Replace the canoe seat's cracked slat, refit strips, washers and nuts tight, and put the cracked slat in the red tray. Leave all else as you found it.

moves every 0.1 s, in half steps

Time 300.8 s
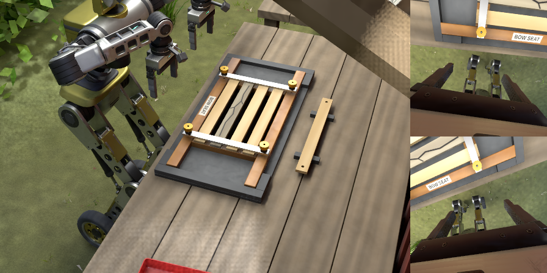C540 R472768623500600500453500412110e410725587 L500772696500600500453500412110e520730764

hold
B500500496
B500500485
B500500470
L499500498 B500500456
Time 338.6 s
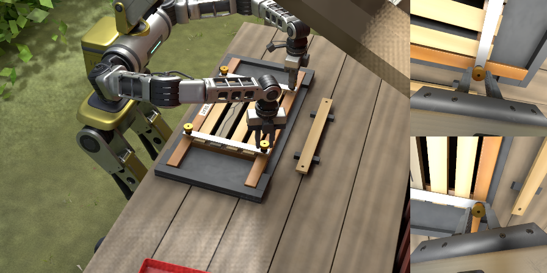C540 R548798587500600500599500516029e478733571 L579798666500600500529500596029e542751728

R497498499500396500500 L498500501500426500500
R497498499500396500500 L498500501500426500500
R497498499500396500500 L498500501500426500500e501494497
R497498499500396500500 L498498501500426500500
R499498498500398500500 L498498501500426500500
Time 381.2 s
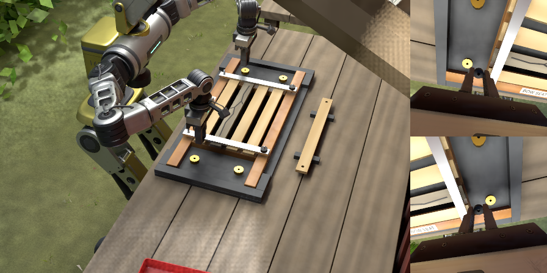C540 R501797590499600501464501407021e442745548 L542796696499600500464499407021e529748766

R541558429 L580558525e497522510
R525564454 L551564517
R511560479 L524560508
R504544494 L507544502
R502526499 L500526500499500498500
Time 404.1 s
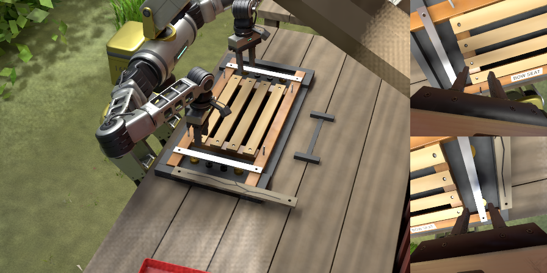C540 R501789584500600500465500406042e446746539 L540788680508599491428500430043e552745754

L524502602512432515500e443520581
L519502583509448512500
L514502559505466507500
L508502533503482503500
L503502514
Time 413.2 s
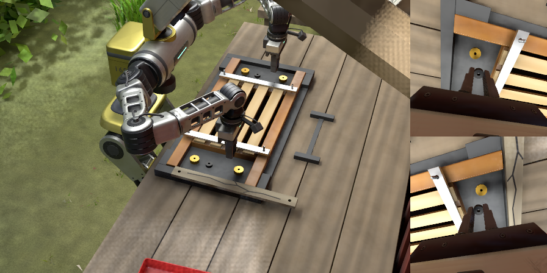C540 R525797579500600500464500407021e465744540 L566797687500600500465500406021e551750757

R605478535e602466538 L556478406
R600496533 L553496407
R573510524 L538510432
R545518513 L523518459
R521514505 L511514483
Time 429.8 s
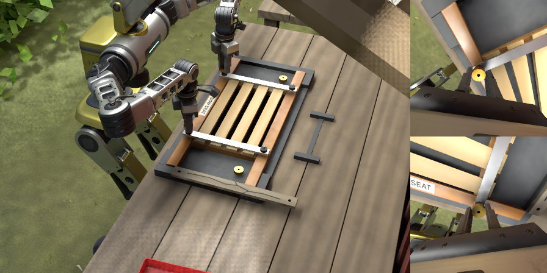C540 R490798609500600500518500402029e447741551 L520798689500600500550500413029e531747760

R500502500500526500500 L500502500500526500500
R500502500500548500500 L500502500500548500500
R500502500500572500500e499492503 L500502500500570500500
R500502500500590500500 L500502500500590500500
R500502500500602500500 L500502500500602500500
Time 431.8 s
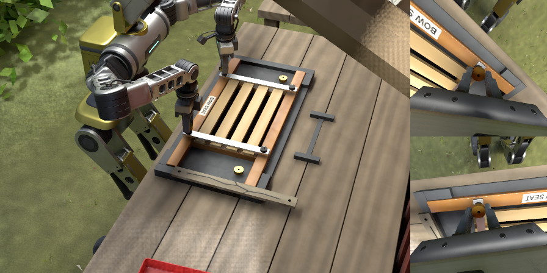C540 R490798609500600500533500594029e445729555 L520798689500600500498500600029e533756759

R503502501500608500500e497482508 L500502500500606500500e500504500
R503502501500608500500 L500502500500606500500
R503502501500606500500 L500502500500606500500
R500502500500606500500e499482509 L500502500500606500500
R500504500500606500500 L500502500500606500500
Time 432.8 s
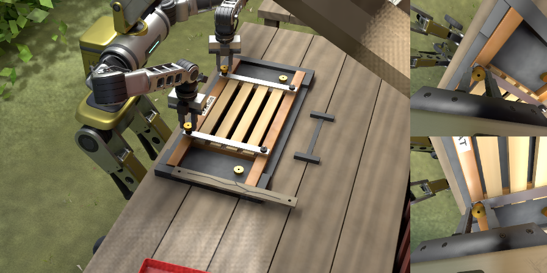C540 R490798609500600500593500464029e443721559 L520798689500600500600500500029e533759758

L500502500500500500500
R500500500500500500500
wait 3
R500502500500486500510 L502502499500488500510
R502502499500472500500 L502502499500472500500
R502502499500450500500 L500502500500448500500
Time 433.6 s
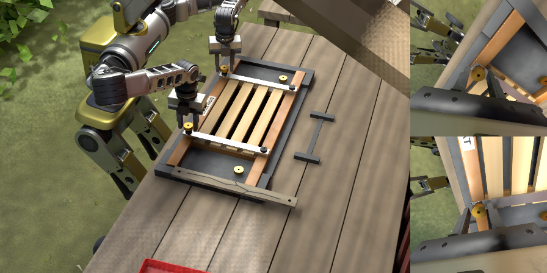C540 R490799609500600500596500473039e443722558 L520799688500600500600500509039e533759758

R500500500500428500500 L500500500500426500500
R500500500500410500500 L500500500500408500500
R500500500500398500500e504514494 L500500500500398500500
R500500500500394500500 L500500500500394500500
R500500500500392500500 L500500500500392500500e498488505
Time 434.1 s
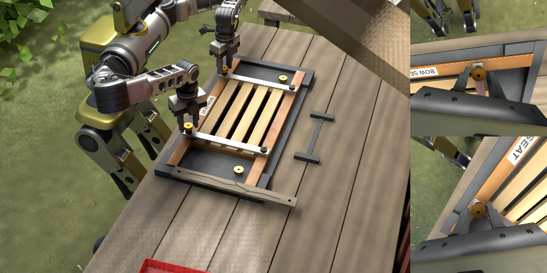C540 R490799609500600500583500555039e444726556 L520799689500600500557500582039e533758758

R500500500500392500500 L500500500500390500500
R500500500500392500500e502512495 L500498500500390500500
R500500500500392500500 L500500500500392500500
R500500500500392500500 L500500500500392500500
R500502500500392500500e502514495 L500500500500390500500e498488501
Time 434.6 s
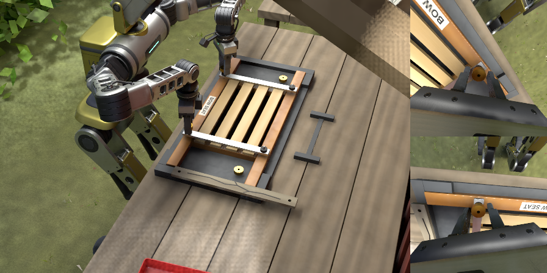C540 R490799609500600500495500600039e445731554 L520799688500600500458500591039e532755759

R500500500500392500500 L500500500500390500500
R500500500500392500500 L500500500500392500500
R500500500500392500500e500510496 L500500500501392502500
R500500500500392500500 L500500500501390502500
R500500500500394500500 L500500500500390500500
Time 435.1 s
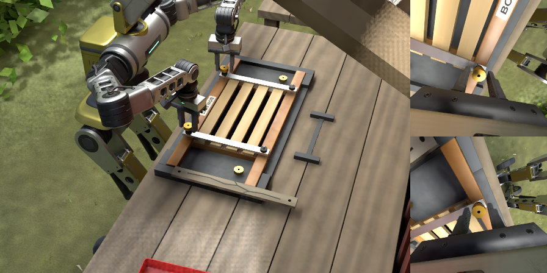C540 R490799609500600499412500547039e446734553 L520799689500600500400500510039e532753759

R500500500501394502500e501510497 L500500500500392500500e501486502
R500500500501392502500 L500500500500392500500
R500500500500392500500 L500500500500390500500
R500500500500392500500e500510496 L500500500500392500500
R500500500500392500500 L500500500500392500500
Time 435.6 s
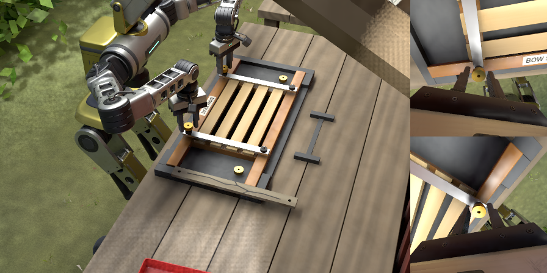C540 R490799609500600500414500449039e446738552 L520798688500600500441500419039e532750760

R500500500500392500500 L500500500500390500500e498488501
R500500500500392500500 L500500500501390502500
R500500500500392500500e502506499 L499500498500392500500
R500500500500392500500 L500500500500392500500
R500500500500392500500 L500500500500392500500
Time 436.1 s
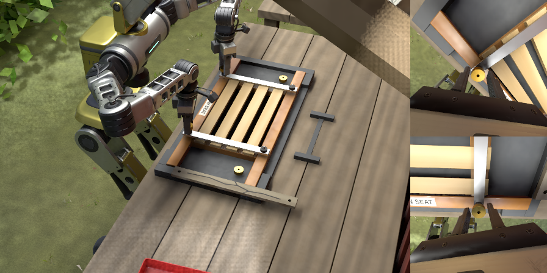C540 R490798609500600500500500400039e447740551 L520798688500600500540500408039e531748760

R500500500500392500500e502508499 L500500500500390500500e497486503
R500500500500400500500 L500500500500398500500
R500500500500438500500 L500498500500438500500
L500500500500478500500
L500500500
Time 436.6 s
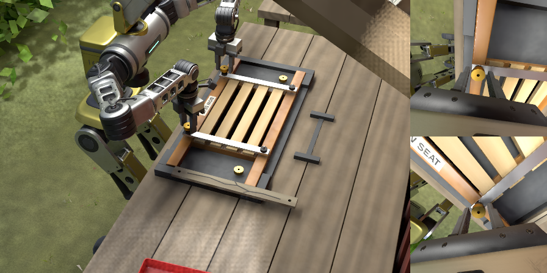C540 R490799609500600500563500423039e447742551 L520798688500600500590500456039e531746760

R500500500500500500500
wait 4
L498500501
hold
hold
hold
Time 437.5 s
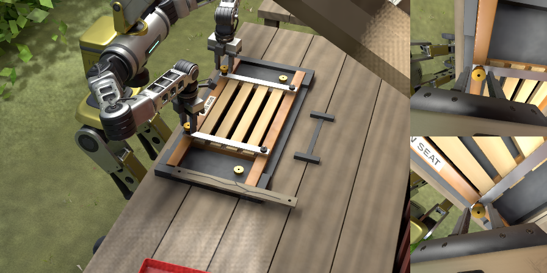C540 R490799609500600500563500423039e447743551 L520798688500600500590500456039e531746760

R498498501500512500461 L500500500500512500461
R498498501500526500500 L500500500500528500500
R498498501500550500500 L500500500500550500500
R498498501500572500500e500490504 L500500500500572500500
R498498501500590500500 L500500500500592500500
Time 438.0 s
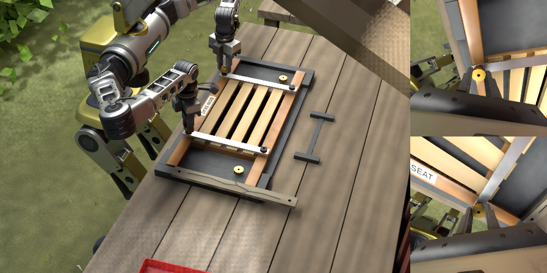C540 R490798609500600500532500405027e447742551 L520798688500600500567500426027e531747760

R498498501500602500500e497486503 L500500500500604500500e500504500
R498498501500608500500 L500500500500608500500
R498498501500608500500 L500500500500608500500
R498498501500608500500e500486504 L500500500500608500500
R498498501500608500500 L500500500498610501500
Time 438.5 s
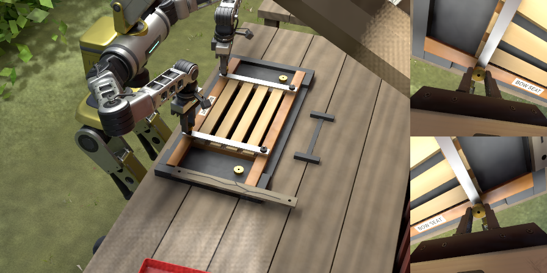C540 R490798609500600500437500422027e446739552 L520798689500600500473500404027e531749760

R498498501500608500500 L500500500498610501500
R499498503500608500500e498484505 L500500500500608500500e503506501
R499498503500608500500 L500500500500608500500
R499498503500608500500 L500500500498610501500
R499498503500608500500e500486504 L499500498498610501500
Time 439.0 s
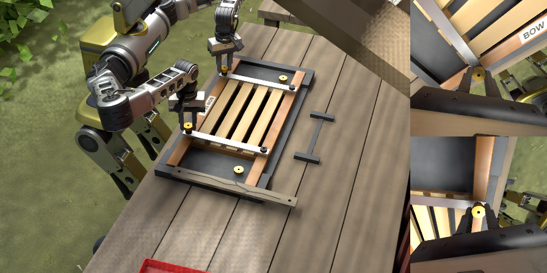C540 R490799609500600500401500514027e446736553 L520798689500600500403500475027e532752759

R499498503500608500500 L499500498500610500500
R499498503500608500500e498484505 L499500498498608501500e502504499
R501498502500606500500 L499500498498608501500
R501498502500606500500e498484505 L499500498500610500500
R501498502500608500500 L499500498500610500500
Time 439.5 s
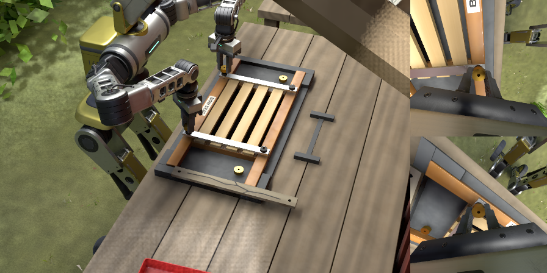C540 R490799609500600500460500592027e445732554 L520798689500600500429500571027e532754759

R501498502500608500500e498482505 L499500498498608501500
R501498502500608500500 L500500500498608501500
R501498502500608500500 L500500500500610500500
R500498500500608500500e495482508 L500500500500610500500e502504499
R500498500500608500500 L500500500500610500500
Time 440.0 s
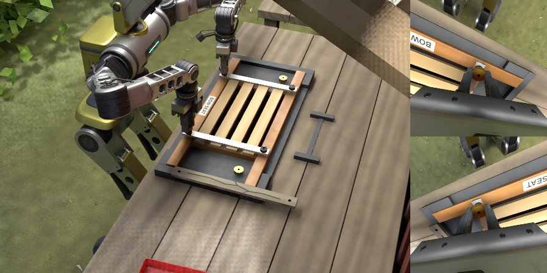C540 R490799609500600500558500581027e444728555 L520799689500600500525500597027e533756759

R500498500500608500500 L500500500500608500500
R500498500500608500500e497480510 L500500500500608500500
R500498500500608500500 L500500500500610500500
R500498500500608500500 L500500500500610500500e501504497
R500498500500600500500 L500500500500602500500
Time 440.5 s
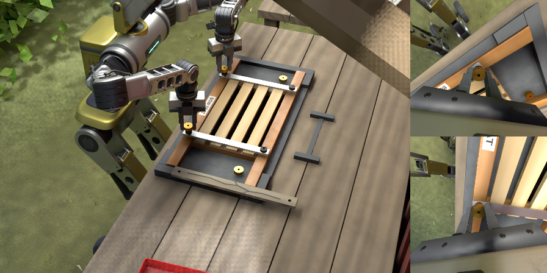C540 R490799609500600500600500492027e443723558 L520799688500600500596500527027e533759758

R500498500500562500500 L500500500500562500500
R500498500500522500500 L500500500500522500500
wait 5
R498496501
hold
hold
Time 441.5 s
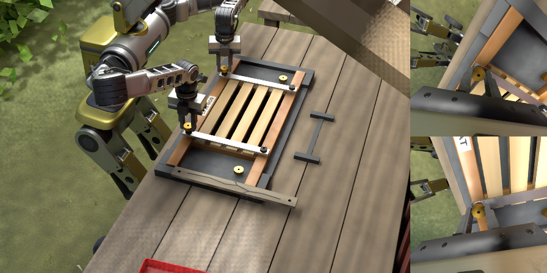C540 R490799609500600500594500465027e443722558 L520799688500600500600500499027e533759758

R498496501500488500512 L500500500500488500512
R498496501500474500500 L500500500500472500500
R498496501500450500500 L500500500500450500500
R498496501500428500500e500508496 L498500501500428500500
R498496501500410500500 L498500501500408500500
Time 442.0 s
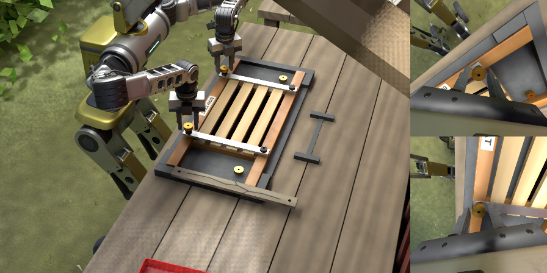C540 R490798609500600500600500509039e443723557 L520799688500600500590500544039e533759758

R500498500500396500500 L498500501500396500500e497488503
R502502499500392500500 L500500500500392500500
R500500500500392500500e502514493 L500500500500392500500
R500500500500392500500 L500500500501392502500
R500500500500392500500 L500500500500390500500
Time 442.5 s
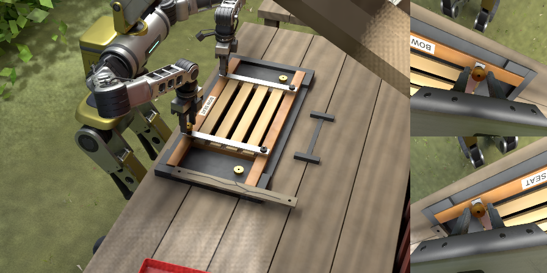C540 R490798609500600500544500590039e444728555 L520799688500600500509500600039e533756758

R499502498500394500500e502514493 L500500500500390500500e497488503
R500500500500394500500 L500500500500392500500
R501500502500392500500 L500500500500392500500
R500500500500392500500e500514496 L500500500501390502500
R499500498500392500500 L500500500501390502500
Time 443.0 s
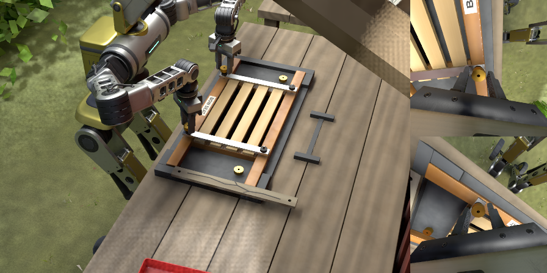C540 R490798609500600500446500584039e445732554 L520799689499600500418500558039e532754759

R500500500500392500500e500510496 L500500500500392500500e499486503
R500500500500392500500 L500500500500392500500
R500500500500392500500 L500500500500390500500
R500500500500392500500e500512496 L500500500500390500500
R500500500500392500500 L500500500500392500500
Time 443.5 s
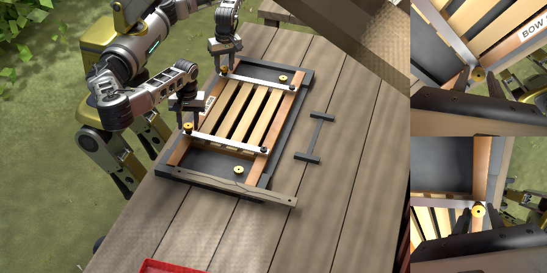C540 R490798609500600500400500497039e446736553 L520799689500600500409500459039e532752759

R500500500501394502500 L500500500500392500500
R500500500501394502500e501508497 L500498500501392502500e498486501
R500500500500392500500 L500498500501390502500
R500500500500392500500 L500500500500390500500
R500500500500392500500e501508497 L500502500500392500500
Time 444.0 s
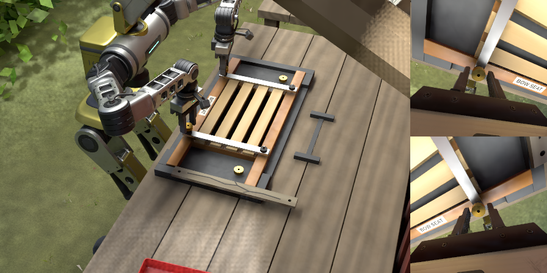C540 R490798609500600500450500413039e446739552 L520799689500600500489500401039e531749760

R500500500500392500500 L500500500500392500500
R500500500500392500500 L500498500500390500500
R500500500500392500500e501508497 L500500500500390500500e496486501
R500500500500392500500 L500500500500392500500
R500500500500400500500 L500500500500400500500
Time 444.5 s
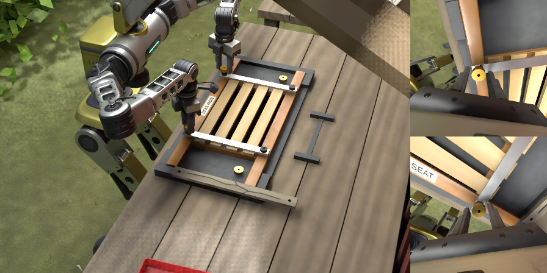C540 R490798609500600500549500413039e447742551 L520799689500600500580500440039e531747760

R500500500500438500500 L500500500500436500500
R500500500 L500500500
hold
R500500500500500500500
hold
R500500500500502500461 L500500500500502500461
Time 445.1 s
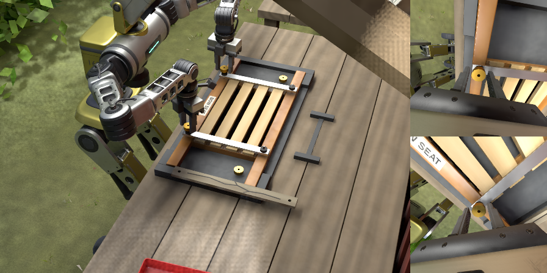C540 R490798609500600500563500423039e447743551 L520799689500600500589500455037e531746760

R500502500500512500500 L500500500500512500500
R500502500500526500500e498492501 L500500500500526500500
R500504500500550500500 L502500499500550500500
R500504500500572500500 L502500499500572500500
R500504500500590500500e499492503 L502500499500590500500e502504499
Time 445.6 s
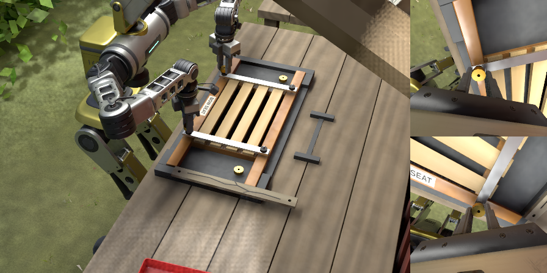C540 R490798609500600500524500403027e447742551 L520799689500600500561500421029e531748760

R500504500500602500500 L500500500500604500500
R500504500500608500500 L502500499500608500500
R500504500500610500500e496488501 L502500499500608500500
R500504500500608500500 L502500499500610500500
R500504500500608500500 L502500499500610500500e501504497
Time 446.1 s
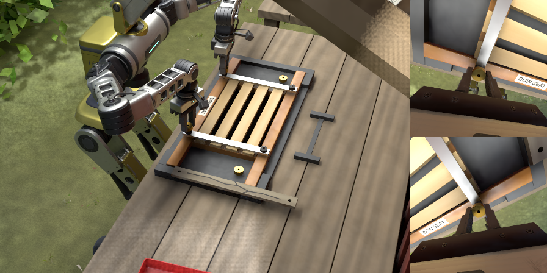C540 R490798609500600500430500429027e446739552 L520799689500600500463500407029e531750760

R500504500500608500500 L502500499500608500500
R500504500500608500500e499490503 L502500499500608500500
R500504500500610500500 L502500499500610500500
R500504500500610500500e497486503 L502500499500610500500
R500504500500608500500 L502500499500610500500
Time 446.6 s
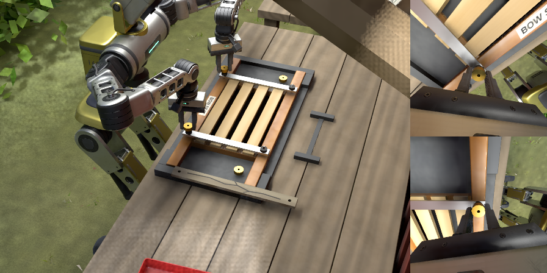C540 R490798609500600500403500523027e446736553 L520799689500600500401500485029e532752759

R500504500500608500500 L501500497498610501500
R500504500500610500500e497488503 L501500497498608501500e500504500
R500504500500610500500 L499500498498608501500
R500504500500608500500 L500500500498610501500
R500504500500608500500e498484505 L500500500500610500500
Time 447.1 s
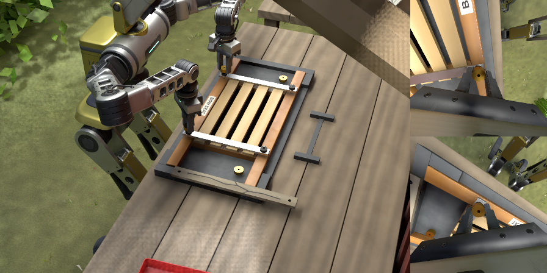C540 R490798609500600500469500595027e445733554 L520799689500600500437500578029e532754759

R500504500500608500500 L500500500500610500500
R500504500500608500500 L499500498500610500500
R500504500500610500500e498484507 L500500500500608500500e500504500
R500504500500610500500 L500500500500608500500
R500504500500608500500 L500500500500610500500
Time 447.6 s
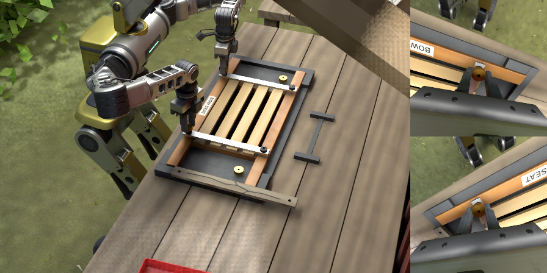C540 R490798609500600500566500575027e444728555 L520799689500600500535500594029e533756758

R500504500500608500500e499484509 L500500500498610501500
R500504500500608500500 L500500500498610501500
R500504500500610500500 L500500500500610500500e501502502
R500504500500610500500 L500500500500608500500
R500504500500602500500e498480511 L500500500498600501500
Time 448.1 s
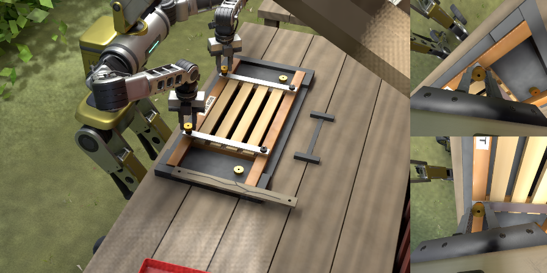C540 R490798609500600500599500483027e443724557 L520799689500600500598500518029e533758758

R500504500500562500500 L500500500498564501500
R500504500500522500500
hold
hold
R500500500
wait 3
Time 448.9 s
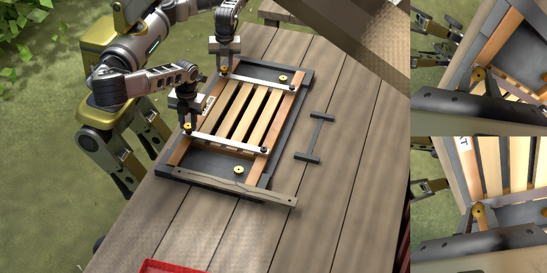C540 R490798609500600500594500465027e443722558 L520799689500600500600500500029e533759758

R500502500500488500512 L500500500500488500510
R500502500500474500500 L500500500500474500500
R500504500500450500500 L500500500501450502500
R500502500500428500500 L500500500501428502500
R500500500500410500500 L500500500500410500500
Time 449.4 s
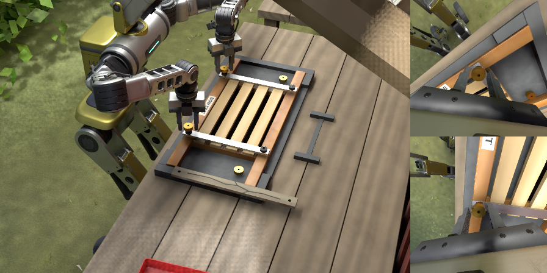C540 R490799609500600500600500510039e444725557 L520799689500600500590501543039e533759758

R500500500500398500500e502512495 L500500500500396500500
R500500500500394500500 L500500500500392500500
R500500500500394500500 L500500500500390500500e497486499
R500500500500392500500 L500500500500390500500
R500500500500392500500 L500500500500392500500
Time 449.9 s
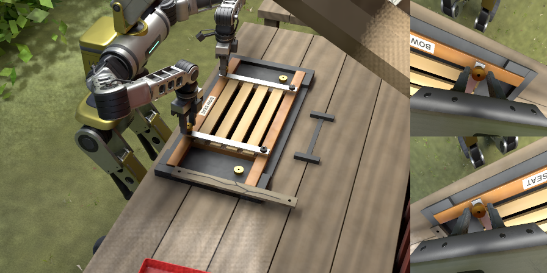C540 R490799609500600500544500590039e444729555 L520799689500600499509501600039e532757759

R500500500500392500500e502510495 L500500500500392500500
R500500500500392500500 L500500500501390502500
R500500500500392500500 L500500500501390502500
R500500500500394500500e500512496 L500500500500392500500e500488500
R500500500500394500500 L499500498500392500500
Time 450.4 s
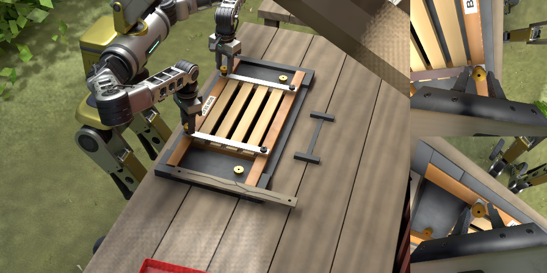C540 R490799609500600500446500584039e445733554 L520799689500600500419500558039e532755759

R500500500500392500500 L500500500500390500500
R500502500500392500500e500512494 L500500500500390500500
R500500500502392499500 L500500500501392502500
R500500500500392500500 L500500500501392502500e498488501
R502500499500394500500 L502500499500390500500
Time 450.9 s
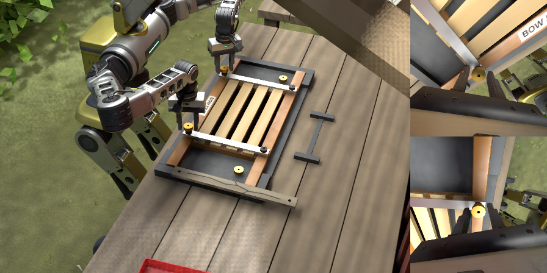C540 R490799609500600500400500497039e446737552 L520799688500600500409500459039e532752759

R500500500500392500500e504508500 L500500500500390500500
R500500500500392500500 L500500500500392500500
R500500500500392500500 L500500500500392500500
R500500500500392500500e502506499 L500500500500392500500
R500500500500394500500 L498500501501390502500
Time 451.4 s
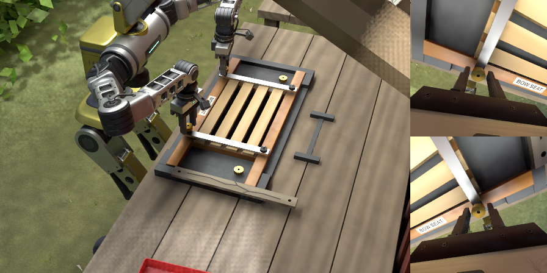C540 R490799609500600500451500413039e446739552 L520799688500600500489500401039e532750760

R500500500500394500500 L498500501501390502500e497486499
R500500500500392500500 L500500500500392500500
R500500500500392500500e502506499 L502500499500392500500
R500500500500392500500 L500500500500390500500
R500500500500400500500 L500500500500398500500
